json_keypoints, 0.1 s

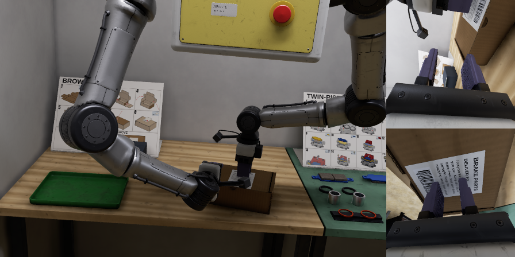R 304 -26 101, 1 1 -100, 99 -12 1, 28. L 165 56 143, 98 -12 -16, -16 2 -99, 42. Base. Camera -938 -28 664, 93 13 -33, 16 -99 6
{"right": {"points": [302.7, -26.3, 221.0, 280.1, -22.8, 100.8, 327.8, -28.3, 101.3]}, "left": {"points": [47.7, 70.1, 163.1, 160.2, 56.3, 113.1, 170.2, 55.2, 173.8]}, "base": [0.0, 0.0, 0.000]}

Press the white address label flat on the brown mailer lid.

{"right": {"points": [287.4, -24.6, 207.4, 270.8, -22.2, 86.2, 318.4, -27.7, 89.1]}, "left": {"points": [46.2, 87.6, 169.2, 157.0, 74.6, 106.2, 170.8, 72.4, 195.2]}, "base": [0.0, -0.2, 0.000]}
